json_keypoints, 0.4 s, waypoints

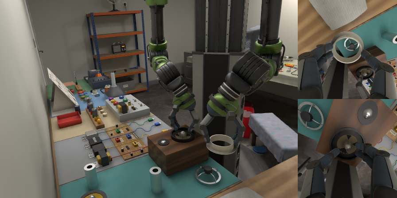R 250 -27 903, 0 -4 -100, 11 -99 4, 39, tips 0 -28 146, 12 28 146, -12 28 146. L 357 158 957, 0 0 -100, 46 -89 0, 67, tips 0 42 145, 12 -42 147, -12 -42 147. Base. Camera 961 326 1327, -76 -55 -35, -57 82 -7
{"right": {"points": [249.5, -21.8, 1022.6, 246.7, 2.0, 901.4, 253.2, -56.4, 904.0], "thumb": [0.0, -28.4, 145.7], "index": [11.5, 27.5, 146.5], "middle": [-11.5, 27.5, 146.5]}, "left": {"points": [357.0, 157.2, 1076.5, 377.0, 119.1, 956.4, 336.7, 196.3, 956.7], "thumb": [0.0, 42.1, 145.4], "index": [11.5, -41.8, 146.8], "middle": [-11.5, -42.4, 146.8]}, "base": [0.0, 0.0, 0.000]}

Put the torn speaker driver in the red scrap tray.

{"right": {"points": [249.3, -21.7, 996.1, 247.5, -6.4, 875.2, 252.1, -47.8, 877.1], "thumb": [0.0, -18.4, 145.7], "index": [11.5, 19.0, 146.5], "middle": [-11.5, 19.0, 146.5]}, "left": {"points": [356.9, 157.3, 1076.6, 373.6, 125.6, 956.4, 339.9, 189.9, 956.7], "thumb": [0.0, 28.3, 143.7], "index": [11.5, -28.9, 145.8], "middle": [-11.5, -29.5, 145.8]}, "base": [0.2, 0.0, 0.000]}
